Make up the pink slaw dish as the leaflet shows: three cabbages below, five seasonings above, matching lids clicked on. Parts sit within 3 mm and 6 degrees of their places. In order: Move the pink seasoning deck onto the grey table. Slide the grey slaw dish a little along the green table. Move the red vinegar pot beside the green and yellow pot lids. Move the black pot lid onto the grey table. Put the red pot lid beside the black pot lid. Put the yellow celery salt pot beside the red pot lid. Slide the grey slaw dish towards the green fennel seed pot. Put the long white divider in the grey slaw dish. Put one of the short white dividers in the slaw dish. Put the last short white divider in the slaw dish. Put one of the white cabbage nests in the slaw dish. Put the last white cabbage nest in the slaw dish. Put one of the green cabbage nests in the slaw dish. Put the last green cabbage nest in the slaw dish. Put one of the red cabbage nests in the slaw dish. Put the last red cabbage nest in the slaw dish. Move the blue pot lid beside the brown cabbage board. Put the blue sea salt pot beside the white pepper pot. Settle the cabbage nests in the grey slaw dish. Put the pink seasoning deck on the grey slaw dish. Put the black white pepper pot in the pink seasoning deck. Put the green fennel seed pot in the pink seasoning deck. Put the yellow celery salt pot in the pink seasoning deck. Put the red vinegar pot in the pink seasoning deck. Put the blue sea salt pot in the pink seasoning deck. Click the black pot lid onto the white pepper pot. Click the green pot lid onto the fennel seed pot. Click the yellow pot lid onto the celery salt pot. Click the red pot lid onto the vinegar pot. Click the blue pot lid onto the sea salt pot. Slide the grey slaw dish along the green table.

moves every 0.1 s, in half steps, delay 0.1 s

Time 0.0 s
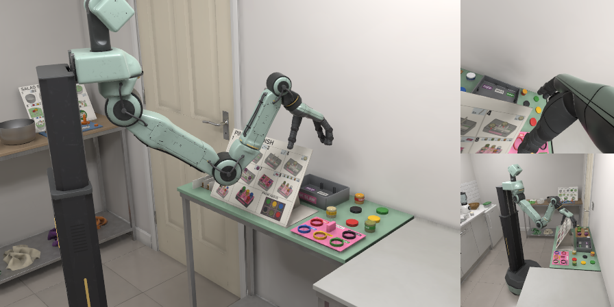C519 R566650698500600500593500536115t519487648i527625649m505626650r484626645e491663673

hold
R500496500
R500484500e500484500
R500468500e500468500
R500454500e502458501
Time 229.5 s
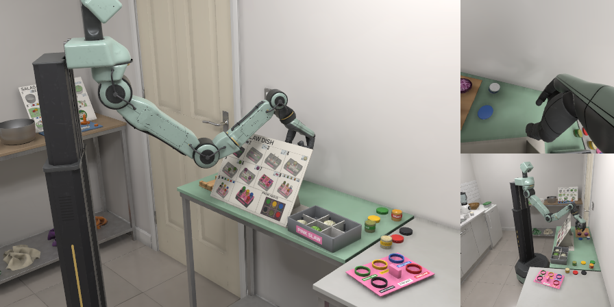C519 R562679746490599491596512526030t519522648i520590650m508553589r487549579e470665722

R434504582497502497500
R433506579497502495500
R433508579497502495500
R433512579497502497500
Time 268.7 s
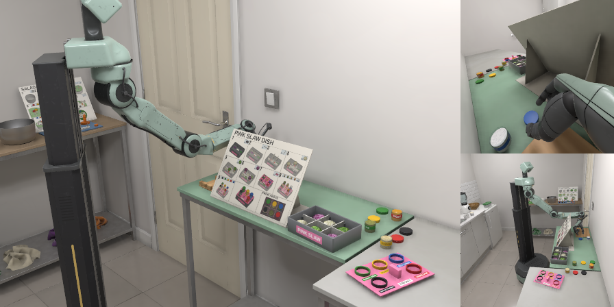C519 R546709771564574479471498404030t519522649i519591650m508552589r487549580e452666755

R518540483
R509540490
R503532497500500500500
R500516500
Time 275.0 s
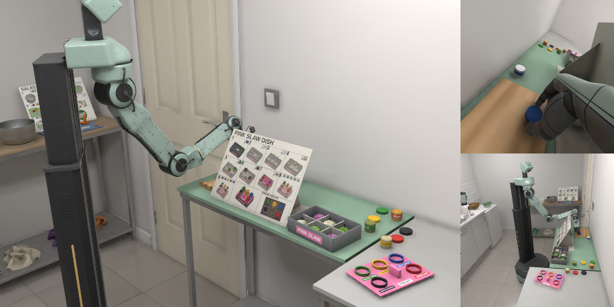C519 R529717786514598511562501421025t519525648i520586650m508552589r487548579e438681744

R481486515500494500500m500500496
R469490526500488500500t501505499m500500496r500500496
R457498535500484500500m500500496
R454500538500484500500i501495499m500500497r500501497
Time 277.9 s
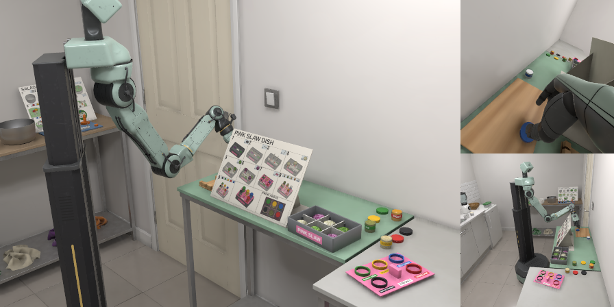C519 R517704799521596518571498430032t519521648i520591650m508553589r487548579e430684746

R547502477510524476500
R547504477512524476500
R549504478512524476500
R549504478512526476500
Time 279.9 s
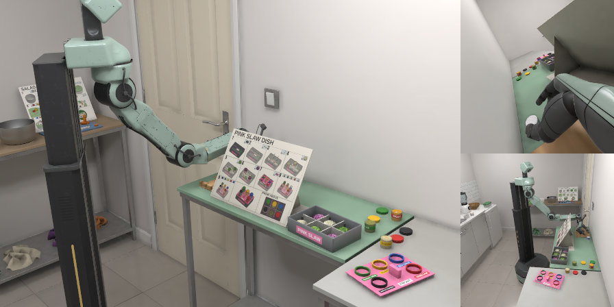C519 R559705780583556504505499400032t519521648i520592650m508553590r487548580e445674750

R515508500t501503500i500497500
R528518503t501506500i501494500m500500499r500500499
R528528503t500501500i500499500m499500500r499500500
R520534502t500502500i500497500
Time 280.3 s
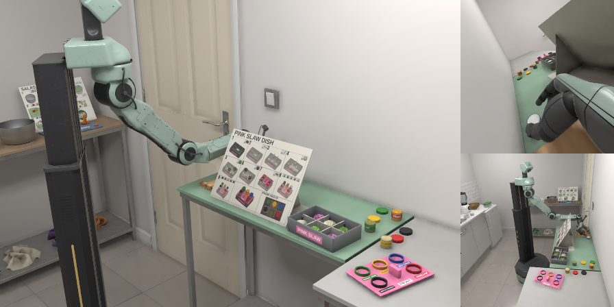C519 R562707780583556504505499400029t520523648i520589650m508553589r487548579e448671751

R511532499t500499500i499501500m500500501r500500501
R504528499
R500516500
hold
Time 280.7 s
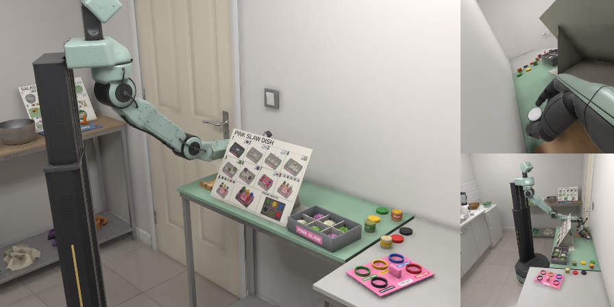C519 R566715780583555504505499400027t520524648i520588650m508553590r486548580e452667753

hold
hold
Rt500503500i500497500
Rt500504500i500495500
hold
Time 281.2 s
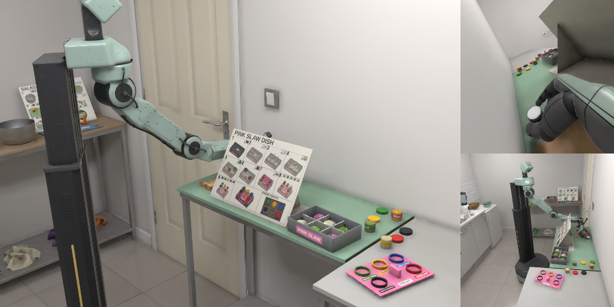C519 R565715780583556504506499400027t520524648i520588650m508553590r487548580e451667753

Rt500503500i501495500
Rt500503500i501495500
Ri500495500
Rt500501500i500498500
Rt500504499i500495498m500500498r500500498
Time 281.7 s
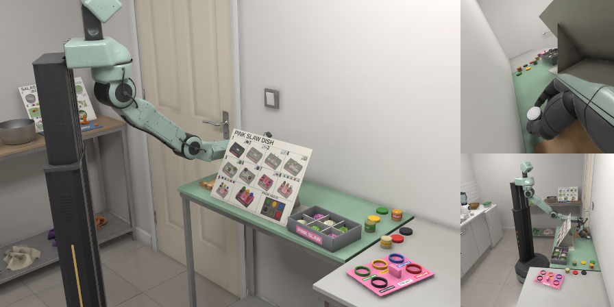C519 R565715780583556504506499400020t520528649i520582650m508553590r487548580e451667753

Rt500507499i501493498m500499496r500500496
hold
R500494500t500508499i501493499m500500496r500500496
R496486499m500500496r500500497
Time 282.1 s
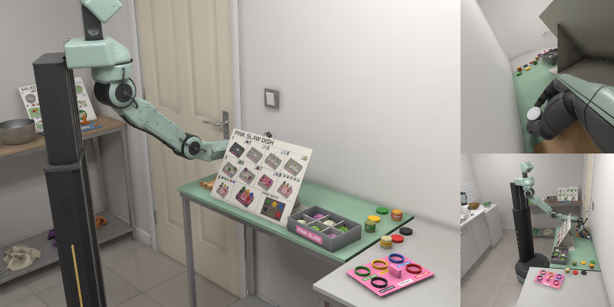C519 R565715780583556504506499400019t520529649i520581650m508552586r487548577e451667753

R494482500m500500496r500500497
R494482500m500500496r500501497
R496486501
Rm500500496r500501497
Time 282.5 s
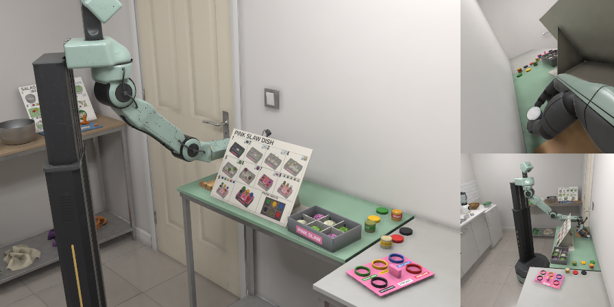C519 R564712780583556504506499400019t519529649i520581650m508552582r487549573e450669752

hold
Rm500501497r500501497
hold
R492498506
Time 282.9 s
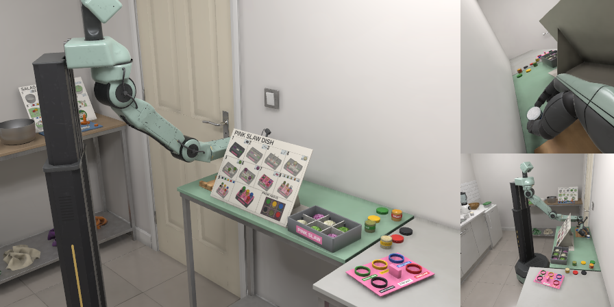C519 R564711780583556504506499400019t519529649i520581650m508552578r487550570e449669752

R476496515500498500500t501507499m500501499r500502499
R455494528500494500500
R435490540500490500500
R422492546500488500500
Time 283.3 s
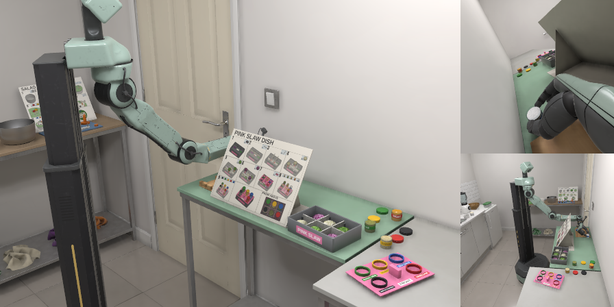C519 R559711784583556506508499400020t519529649i520581650m508554576r487552568e445672752

R417498549500488500500
R414500552500488500500
R414502552501488498500
R414502552499488497500
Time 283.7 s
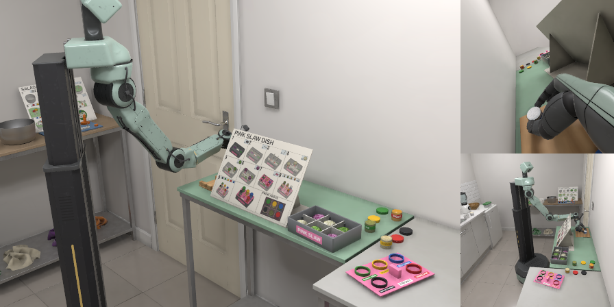C519 R540709796582556514517499401020t520529649i520581650m508554576r487552568e433680750

R412500552498488499500
R414500552500488500500
R416502551500488500500
R429502544500490500500
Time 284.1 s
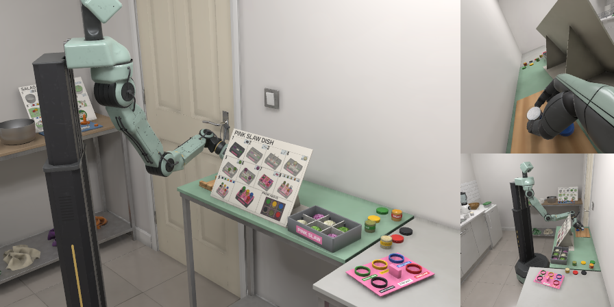C519 R521710808580556521526499404020t520529649i520581650m508554576r487552568e422684750

R445504533500492500500
R466512521
R484518512
R494514504502498501500
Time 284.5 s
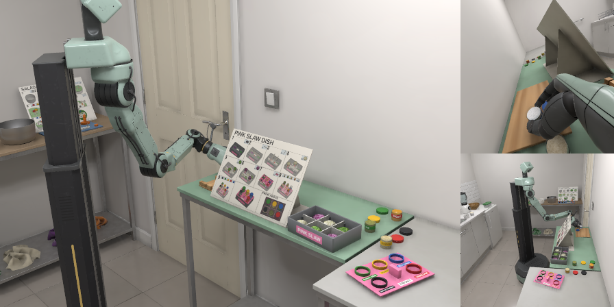C519 R508711816579556525532498405020t520529649i520581650m508554576r487552568e416685751

hold
R501502498
R500500500
hold
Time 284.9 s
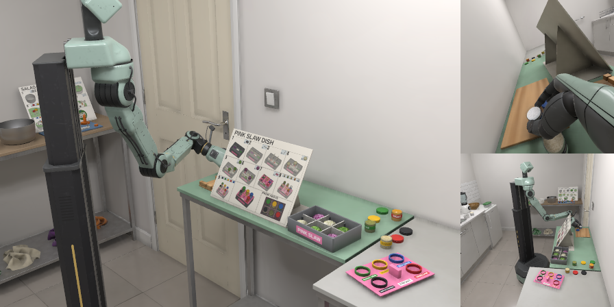C519 R507713816579555527532499405020t520529649i520581650m508554576r487552568e416686751

Rt501504499i501497499
R500500500t500501500i500499500
Rt500499500i500501500
Rt500499500
Rt500499500i500501500
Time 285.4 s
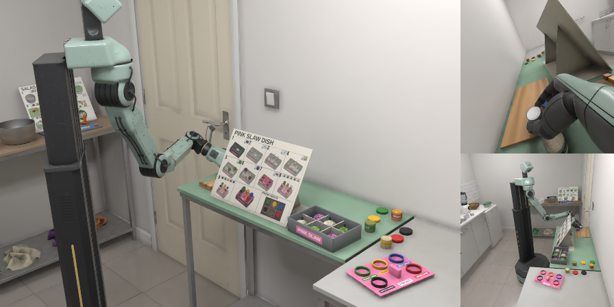C519 R507713816579556527532499405021t520528649i520582650m508554576r487552568e416686751

Rt500499500i500501500
Rt500495500i499505500m500500501r500500501
Rt500494500i499506500m500499506r500498505
R500488500t500496500m500498509r500499506
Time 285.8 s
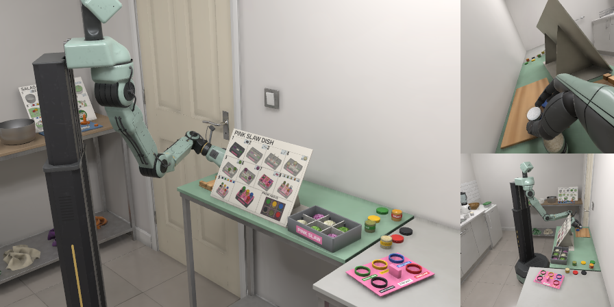C519 R507713816579555527533499405024t519526649i520585650m508554576r487552568e416686751

R500466500m500498509r500499506
R503440497497500501500m500500507r500499506
R506416494r500498505
R511402491497500503500r500498504
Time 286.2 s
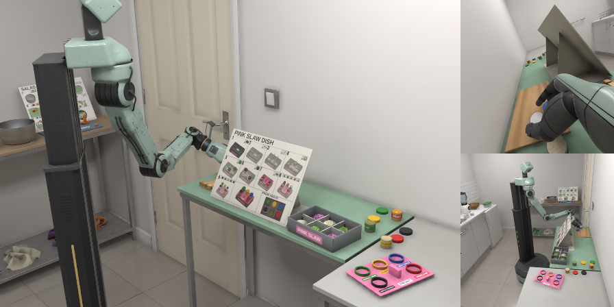C519 R508706816579556526533499405030t519522649i519589650m508552587r487550575e416685751

R517400487496500505500m500500502
R521400481494500506500
R525402474494500506500
R526406466494498506500
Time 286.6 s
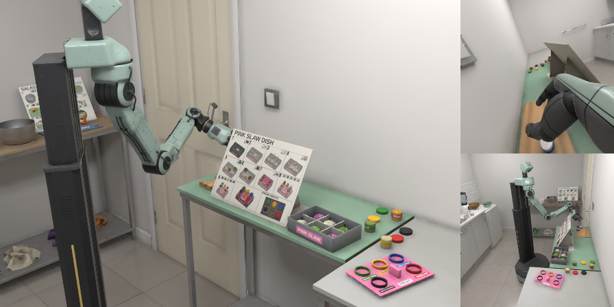C519 R511683813576560525533497406030t519522649i519590650m508552589r487548579e420683754

R525408460491496508500
R527412450491494508500
R528420440494492506500
R525430428494488504500
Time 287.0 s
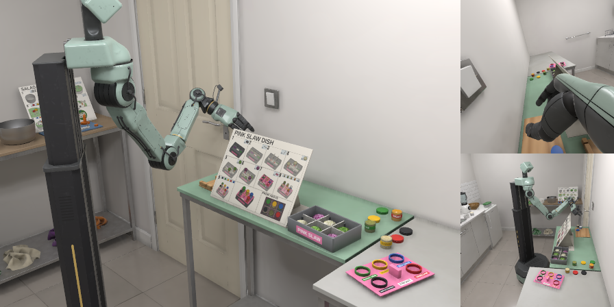C519 R516663804571566524537494407030t519522649i519590650m508552590r487548579e426679756

R524438417492484504500
R520450410492482504500
R518462405495482503500
R517470401495480503500
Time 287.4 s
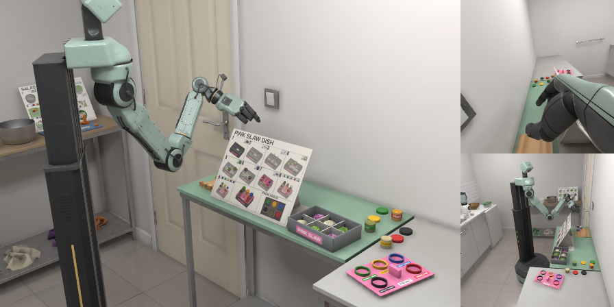C519 R521649786564571529548492413030t519522649i519590650m508552590r487548579e432680751

R518476399495478503500
R516482398493478502500
R515486395493476502500
R513494399495476503500
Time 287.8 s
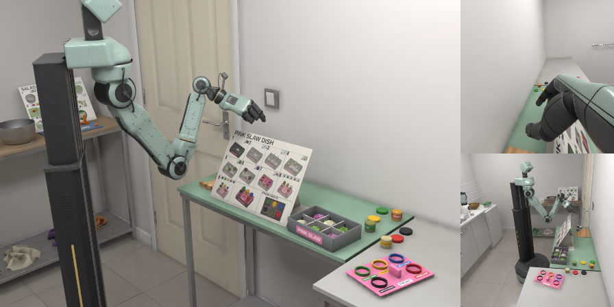C519 R524644764557573537563490423030t519522649i519590650m508552590r487548579e438683738

R513500406495478503500
R514506410492480504500
R515516413492480506500
R515524414492478506500
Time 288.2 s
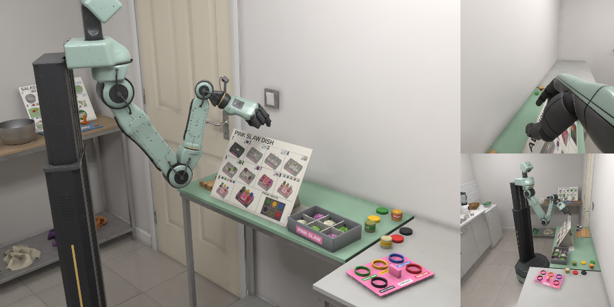C519 R527644742548577543576488436030t519522649i519590650m508552590r487548579e443686723

R515534413489478509500
R515546413487478513500
R516556417485478514500
R516562423482478515500
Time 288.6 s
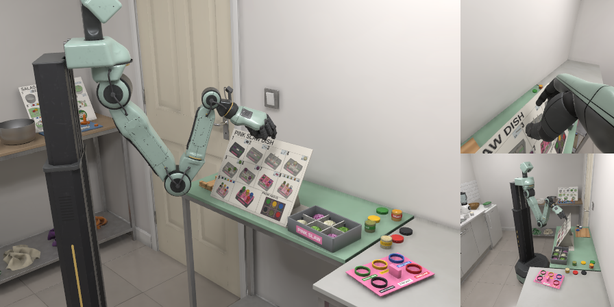C519 R529652723534583543587490452030t519522649i519590650m508552590r487548579e444687707

R513566426482480515500
R510568430480480517500
R507568433477480518500
R504566434476482515500
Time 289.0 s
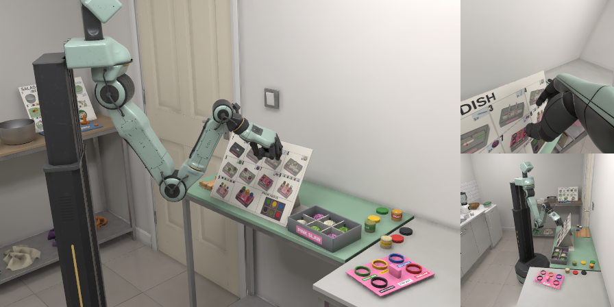C519 R531667706516592536595496469030t519522649i519590650m508552590r487548579e443687697

R501564437476482515500
R496562440476482517500
R490556440474484517500
R487550441474484515500
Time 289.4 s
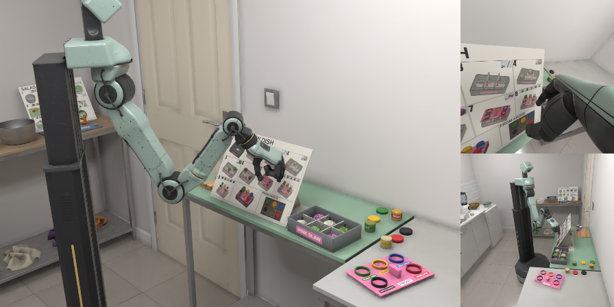C519 R531682691499598520598505483030t519522649i519590650m508552590r487548579e443687693

R488540452479486514500
R490528465484490512500
R493514481490494505500
hold
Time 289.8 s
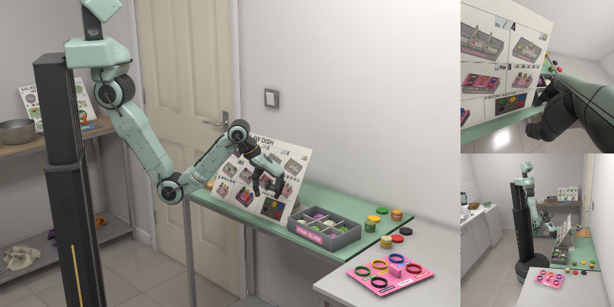C519 R527691679487599503599514493030t519522649i519590650m508552590r487548579e442687691

R500500500
hold
R500500500
hold
hold
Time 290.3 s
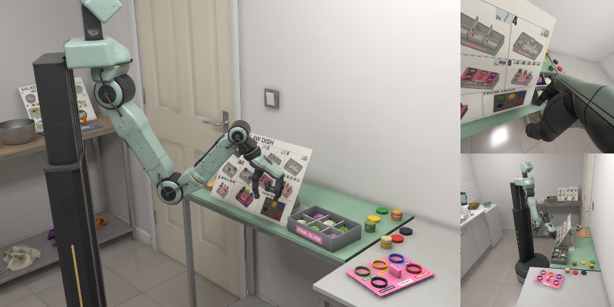C519 R527692678486599501599514493030t519522649i519590650m508552590r487548579e442687691

R500496500
R500484500e500484500
R500466500e499466502
R500454500e502456501
R500452500e504456499
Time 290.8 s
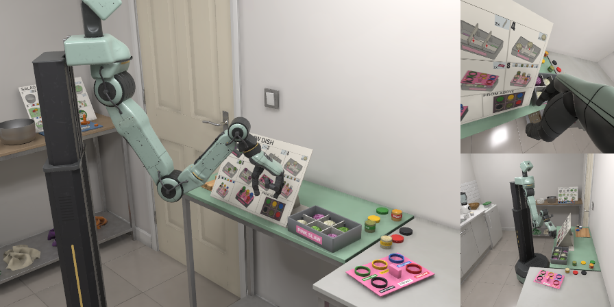C519 R527688678486599501599514493030t519522649i519590650m508552590r487548579e442684691

R500454500e504458499
R500462500e499462502
R500478500e492470504
hold
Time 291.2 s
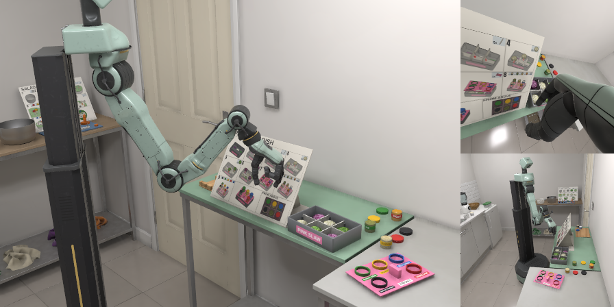C519 R527678678486599501599514493030t519522649i519590650m508552590r487548579e443674691

hold
hold
hold
R500498500
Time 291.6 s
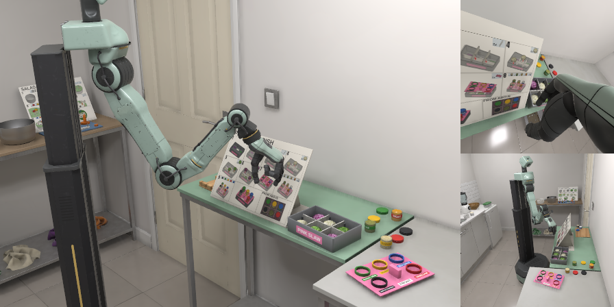C519 R527677678486599501599514493030t519522649i519590650m508552590r487548579e442672691

B500500499
B500500494
B500500487
B500500480
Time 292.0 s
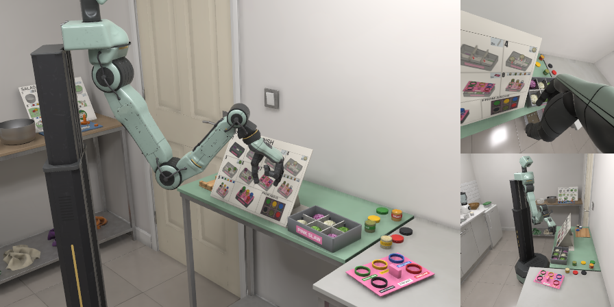C519 R527677676486599502599514492030t519522649i519590650m508552590r487548579e442672691

B500500473
B500500466
R499500498 B500500461
B500500456
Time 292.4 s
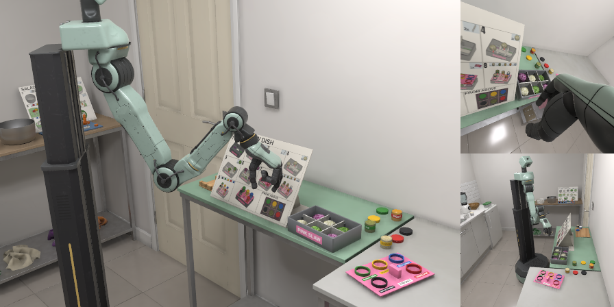C519 R524677663486599503598514483030t519522649i519590650m508552590r487548579e441672686

B500500450
B500500445
B500500442
B500500439
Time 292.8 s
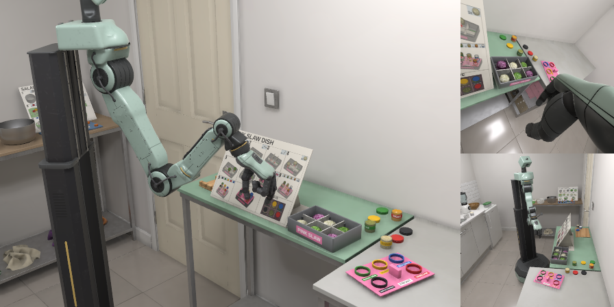C519 R516677639487599505594514468030t519522649i519590650m508552590r487548579e438672676

B500500437
B500500435
R500498498 B500500434
B500500433
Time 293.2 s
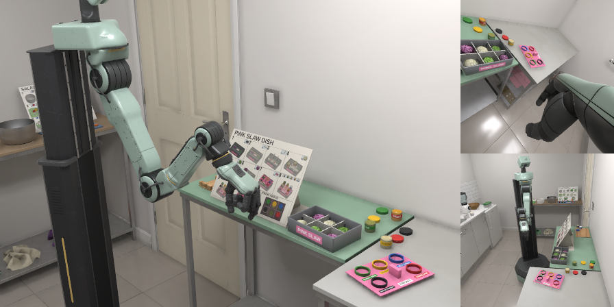C519 R501677613488599508585514450030t519522649i519590650m508552590r487548579e432672664

B500500434
B500500436
B500500438
B500500440
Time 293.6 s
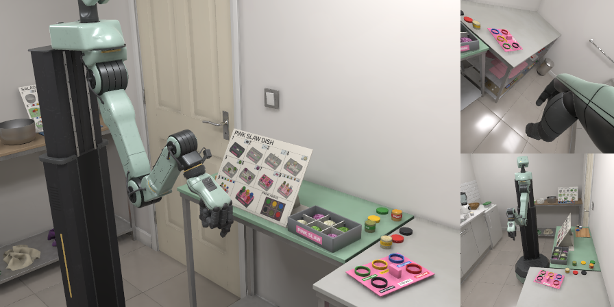C519 R480677589490599510573514433030t519522649i519590650m508552590r487548579e423672653

R501500502 B500500443
B500500448
B500500453
B500500458
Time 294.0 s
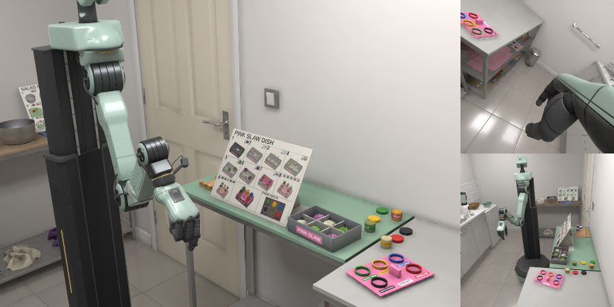C519 R460677573492599511561514422030t519522649i519590650m508552590r487548579e414672646

B500500464
R501500502 B500500470
B500500476
B500500483
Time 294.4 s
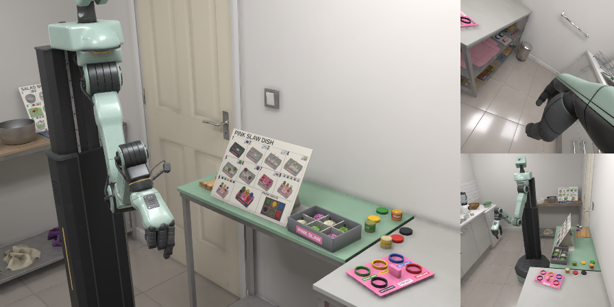C519 R446677565493599512552514416030t519522649i519590650m508552590r487548579e407672642

R503500500 B500500491
hold
B505500500
B513500500
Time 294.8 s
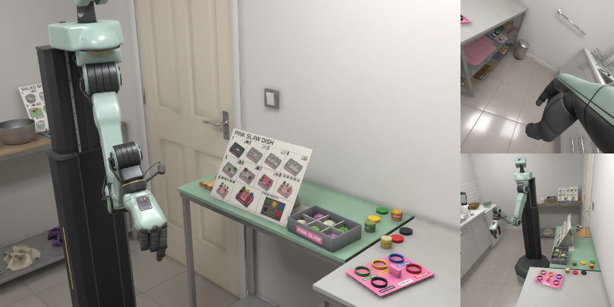C519 R443677563494599512550514415030t519522649i519590650m508552590r487548579e406672641

B521500500
B528500501
R503502498 B535500501
B542500500
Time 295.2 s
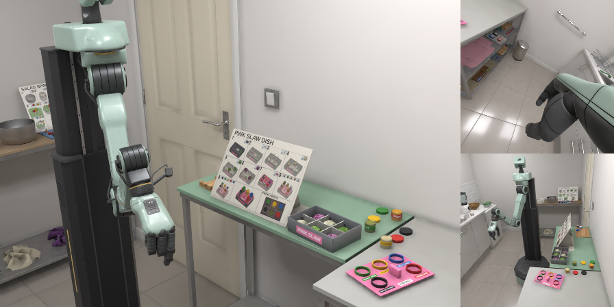C519 R450677556494599512550514414030t519522649i519590650m508552590r487548579e411672635

B547500500
B552500500
B556500500
B559500500
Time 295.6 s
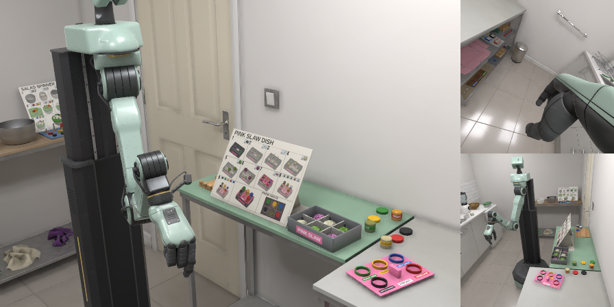C519 R465677540494599512550514414030t519522649i519590650m508552590r487548579e426672619

B560500501
B561500501
B560500500
B559500500
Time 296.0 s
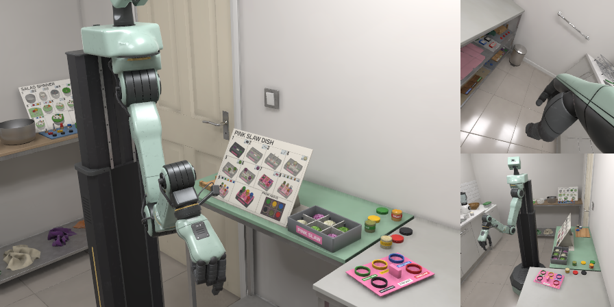C519 R483677520494599512550514415030t519522649i519590650m508552590r487548579e444672600

B557500500
B553500500
B548500500
B543500500
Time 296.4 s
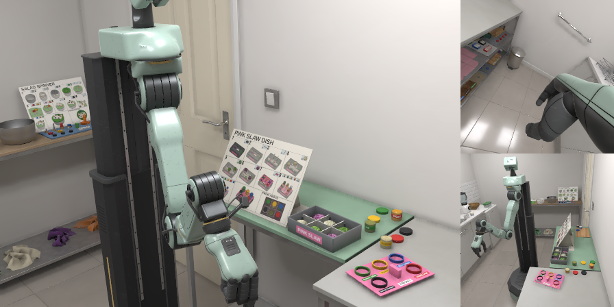C519 R500677501493599512550514415030t519522649i519590650m508552590r487548579e461672581

B538500500
B531500500
B524500500
B516500500
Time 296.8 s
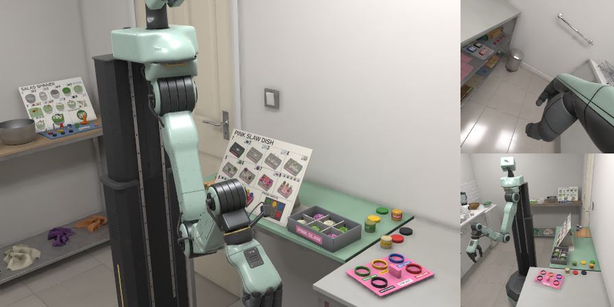C519 R511677490493599512550514415030t519522649i519590650m508552590r487548579e473672568

B508500500
B501500501
B499500505
B500500512
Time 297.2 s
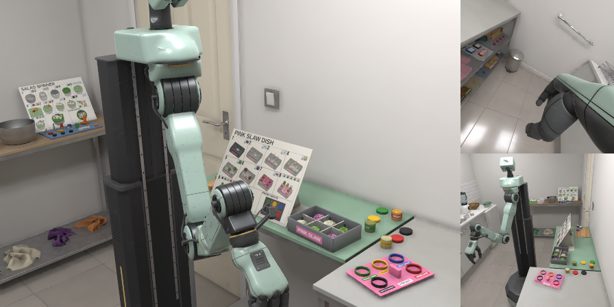C519 R513677488493599512550514415030t519522649i519590650m508552590r487548579e476672565

B500500518
B500500523
B500500528
R500498503 B500500534
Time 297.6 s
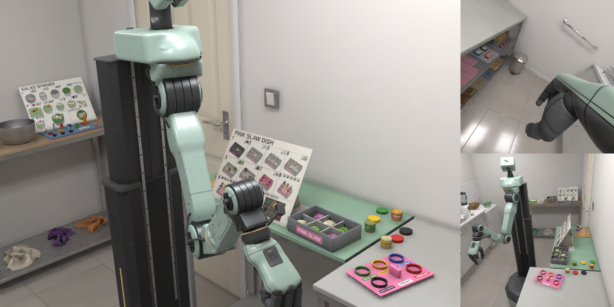C519 R522677492493599512555514418030t519522649i519590650m508552590r487548579e479672567

B500500539
R503500501 B500500543
B500500547
B500500551
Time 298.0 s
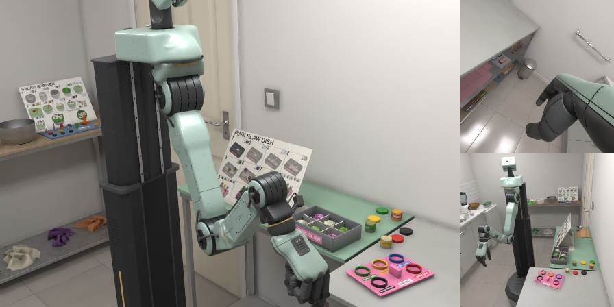C519 R538677503491599511565514426030t519522649i519590650m508552590r487548579e486672571

B500500555
B500500558
R501500502 B500500561
B500500563
